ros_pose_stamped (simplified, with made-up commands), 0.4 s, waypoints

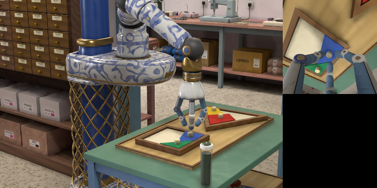R 549 -289 74, 0 -1 -100, 100 9 0, 30, tips 0 -22 146, 20 12 146, -20 12 146. Base. Camera 1363 -1557 578, -61 75 -26, 78 63 -1
pose: {position: {x: 0.5493, y: -0.2892, z: 0.0739}, orientation: {x: 0.675, y: 0.738, z: -0.005, w: 0.005}}
gripper: {position: 0.0303}
thumb: {thumb_x: 0.0000, thumb_y: -0.0225, thumb_z: 0.1462}
index: {index_x: 0.0204, index_y: 0.0117, index_z: 0.1460}
middle: {middle_x: -0.0203, middle_y: 0.0117, middle_z: 0.1464}
base: {forward: 0.0000, left: 0.0000, turn_left: 0.000}

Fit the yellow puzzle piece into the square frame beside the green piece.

pose: {position: {x: 0.5122, y: -0.1606, z: 0.0816}, orientation: {x: 0.503, y: 0.864, z: -0.005, w: 0.005}}
gripper: {position: 0.0317}
thumb: {thumb_x: 0.0000, thumb_y: -0.0238, thumb_z: 0.1462}
index: {index_x: 0.0208, index_y: 0.0116, index_z: 0.1459}
middle: {middle_x: -0.0205, middle_y: 0.0118, middle_z: 0.1463}
base: {forward: -0.0001, left: 0.0000, turn_left: 0.000}
